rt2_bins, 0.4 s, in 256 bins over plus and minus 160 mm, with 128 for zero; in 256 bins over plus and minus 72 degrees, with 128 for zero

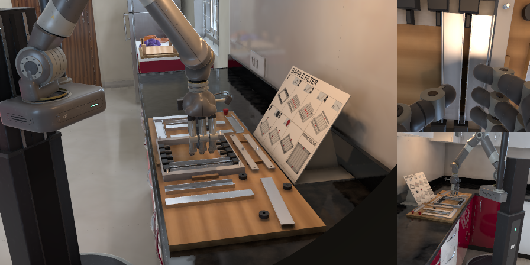R 516 172 99, 1 0 -100, 65 -76 1, 19, tips 0 -22 176, 30 20 178, 0 20 178, -30 20 178. Base. Camera 1110 -828 586, -48 80 -36, 86 50 -3

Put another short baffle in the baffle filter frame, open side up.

0 161 71 136 128 128 128 221 128 128 128 128 128 128 128 128 128 128 128 128 128 128 128
